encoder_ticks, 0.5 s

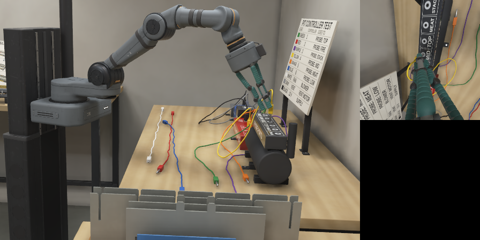R joints -1 8 43 48 -12 70 -2, 815 -35 1067, 50 5 -87, -38 -89 -27, 16. Torso joints 728. Base. Camera 1033 -1457 1347, -33 92 -23, 94 34 3
2034,2142,2535,2597,1914,2848,2027,16,728,0,0,2048

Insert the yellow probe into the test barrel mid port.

2027,2150,2535,2631,1931,2809,2031,0,728,0,0,2048
